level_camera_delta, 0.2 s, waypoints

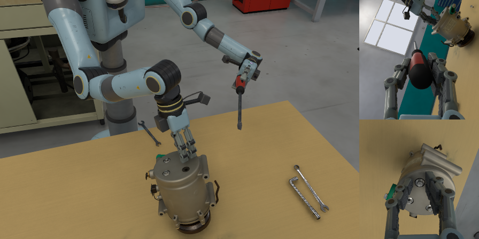R 21 594 544, 24 96 -16, 48 -26 -84, 24. L 217 571 853, -36 -14 -92, -28 96 -4, 30. Camera 824, 1 65 76, 100 -1 0

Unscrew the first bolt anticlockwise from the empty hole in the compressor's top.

R499500499514554492500 L499500500499500500471
